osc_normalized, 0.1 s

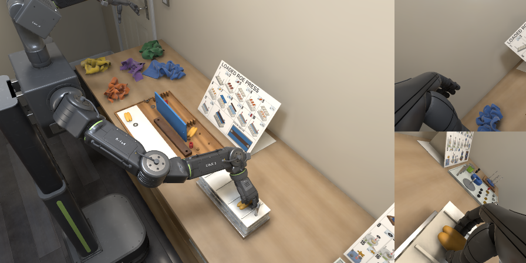R 504 -614 104, 0 -1 -100, 6 -100 1, 31, tips 13 18 105, 20 61 106, 5 61 105, -8 35 48, -18 35 43. L 512 345 452, 20 -2 -98, -98 9 -20, 81, tips 13 10 103, 18 -89 104, 3 -90 105, -11 -90 102, -24 -88 86. Base. Camera 10 -1002 1082, 39 58 -71, 83 -55 0

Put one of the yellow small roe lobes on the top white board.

[-0.001, -0.001, 0.004, 0.000, 0.000, 0.000, 0.14, 0.001, -0.007, 0.001, 0.000, 0.007, 0.000, 0.000, 0.008, 0.000, 0.000, 0.000, 0.000, 0.000, 0.000, 0.000, 0.000, 0.000, 0.000, 0.000, 0.000, 0.000, -1.00, 0.000, 0.000, 0.000, 0.000, 0.000, 0.000, 0.000, 0.000, 0.000, 0.000, 0.000, 0.000, 0.000, 0.000, 0.000, 0.000, 0.000, 0.000]
